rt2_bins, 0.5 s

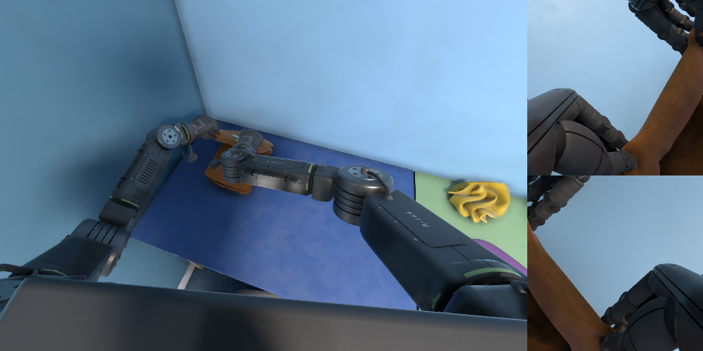R 596 86 939, 45 -15 -88, 89 -1 46, 2, tips 10 29 104, 19 43 106, 2 44 107, -10 40 103, -23 40 92. L 636 214 940, 45 -15 -88, -66 61 -44, 0, tips 16 -31 105, 18 -45 106, 4 -42 107, -11 -38 102, -23 -40 92. Base. Head 4 57. Camera 124 7 1497, 54 4 -84, 8 -100 0

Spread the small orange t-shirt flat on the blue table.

0 121 130 124 128 129 128 255 128 128 128 128 128 128 128 128 128 128 128 128 128 128 128 121 130 123 128 129 128 255 128 128 128 128 128 128 128 128 128 128 128 128 128 128 128 128 128 128 128 128
